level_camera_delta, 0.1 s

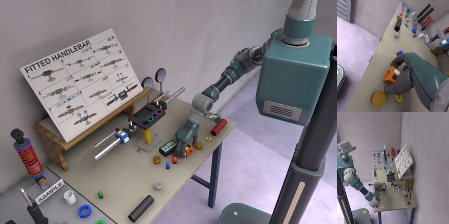R 56 896 854, 0 100 0, -71 0 -70, 61, tips 15 9 124, 24 85 125, 7 85 125, -10 40 66, -22 39 59. Base. Camera 924, -2 62 78, 100 3 0

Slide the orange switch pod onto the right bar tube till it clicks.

R500500500500499500492t500506500i500494500m500495500r500500500l501500499
